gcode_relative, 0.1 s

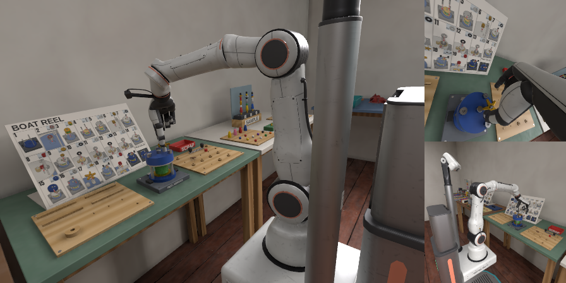R 633 11 164, 0 0 -100, 87 -49 0, 51, tips 22 17 176, 21 116 178, 9 62 105, -14 57 94, -30 55 84. Base. Camera -160 533 426, 66 -69 -30, -74 -67 -8

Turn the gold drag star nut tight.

G91 G1 X1.6 Y1.3 Z-1.7 A0.0 B0.0 C0.0 S50.6
